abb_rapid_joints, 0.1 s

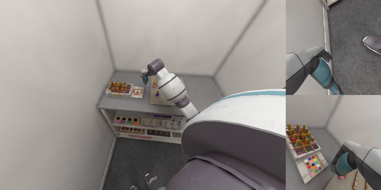R joints 21 32 0 114 22 -89 21, 633 -392 985, 1 -1 -100, 98 -19 1, 0, tips 21 51 153, 25 67 155, 8 54 92. L joints -10 11 -4 49 1 -23 -5, 78 365 272, -48 25 -84, -86 9 51, 119, tips 22 14 152, 30 -130 154, 6 -130 154. Torso joints 563. Base. Head -32 49. Camera 102 -41 1540, 56 -35 -75, -52 -85 0
T_ROB_R: MoveAbsJ [21.4,31.9,0.3,114.1,22.4,-88.6,21.2], vmax, fine, tool0;
T_ROB_R: g_MoveTo 0.0;
T_ROB_R: Set_thumb [21.3,50.7,153.0];
T_ROB_R: Set_index [24.7,66.9,155.1];
T_ROB_R: Set_middle [8.4,54.4,92.3];
T_ROB_L: MoveAbsJ [-10.3,11.1,-3.7,49.3,0.6,-23.3,-5.4], vmax, fine, tool0;
T_ROB_L: g_MoveTo 119.0;
T_ROB_L: Set_thumb [21.5,13.6,151.9];
T_ROB_L: Set_index [29.9,-129.7,153.6];
T_ROB_L: Set_middle [5.8,-130.2,154.5];
Set_torso [562.5];
Set_base [0.0,0.0,0.0];
Set_head [-31.5,48.6];

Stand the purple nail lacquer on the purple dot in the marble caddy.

T_ROB_R: MoveAbsJ [21.2,31.9,0.4,114.1,22.4,-88.4,21.2], vmax, fine, tool0;
T_ROB_R: Set_thumb [22.2,59.7,150.0];
T_ROB_R: Set_index [26.1,58.4,152.3];
T_ROB_R: Set_middle [8.4,53.4,88.8];
T_ROB_L: Set_index [29.9,-129.6,153.6];
T_ROB_L: Set_middle [5.8,-130.1,154.5];
